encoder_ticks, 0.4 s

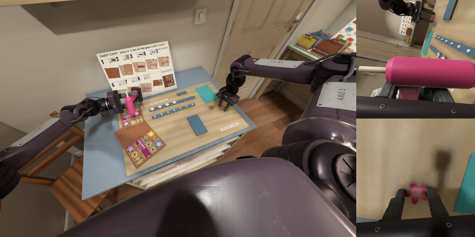R joints 104 68 -127 83 -66 8 2, 465 -479 24, 0 0 -100, 98 22 0, 38. L joints 68 32 -89 61 -13 58 -23, 620 7 144, 1 -99 -12, -18 11 -98, 48. Torso joints 701. Base. Head -23 55. Camera 123 -29 601, 53 -22 -82, -38 -92 0
3230,2826,601,2987,1295,2140,2068,38,2823,2414,1037,2738,1899,2705,1789,48,701,0,0,2048,1791,2673

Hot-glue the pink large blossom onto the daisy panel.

3254,2839,612,3017,1262,2131,2077,34,2789,2499,1061,2894,1909,2618,1788,47,701,0,0,2048,1791,2673
